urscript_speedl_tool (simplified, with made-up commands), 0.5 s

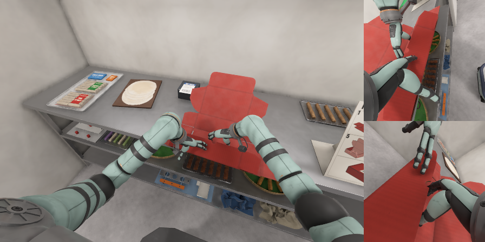R 161 568 421, 2 100 6, -87 -1 50, 68, tips 10 -1 104, 17 80 105, 3 78 105. L 15 544 344, -14 98 -17, -87 -20 -45, 81, tips 13 1 105, 22 -120 82, 6 -135 76. Base. Head 19 41. Camera 1442, -1 70 71, 100 2 0

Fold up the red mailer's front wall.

right: speedl(in_tool([-0.001, -0.001, 0.001, 0.00, 0.00, 0.00]), a=5)
right: rq_move(45)
right: set_thumb([0.000, 0.000, 0.000])
right: set_index([0.000, 0.000, 0.000])
right: set_middle([0.000, 0.000, 0.000])
left: speedl(in_tool([0.008, 0.005, -0.008, 0.03, 0.00, -0.02]), a=5)
left: rq_move(0)
left: set_thumb([0.000, 0.000, 0.000])
left: set_index([0.000, 0.000, 0.000])
left: set_middle([-0.007, 0.017, 0.025])
set_base([0.000, 0.000, 0.000])
set_head([0.00, 0.00])
